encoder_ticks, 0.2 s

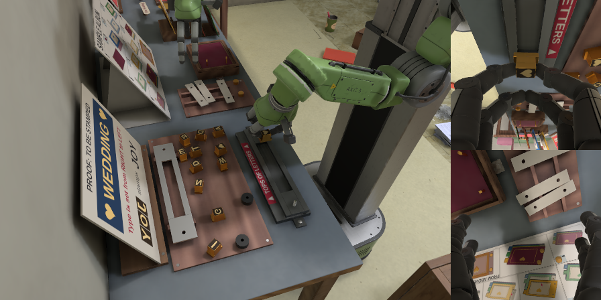R joints 9 -25 81 56 122 145 49, 460 -256 149, -1 0 -100, 42 91 0, 126, tips 18 -74 147, 18 74 147, -18 74 147, -18 -74 147. L joints -5 -17 27 100 82 -139 -119, 384 58 71, -5 -45 -89, 99 -12 0, 16, tips 18 16 146, 18 -17 146, -18 -5 142, -18 5 142. Torso joints 784. Base. Camera 727 585 633, -28 -63 -72, -92 40 1
2147,1758,2966,2683,3439,3695,2601,126,18,-74,147,18,74,147,-18,74,147,-18,-74,147,1996,1857,2355,3185,2985,462,693,16,18,16,146,18,-17,146,-18,-5,142,-18,5,142,784,0,0,2048

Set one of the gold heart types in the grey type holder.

2147,1758,2966,2682,3439,3695,2601,126,18,-74,147,18,74,147,-18,74,147,-18,-74,147,1992,1870,2333,3177,2958,490,666,1,18,-3,138,18,12,133,-18,10,134,-18,-10,134,784,0,0,2048
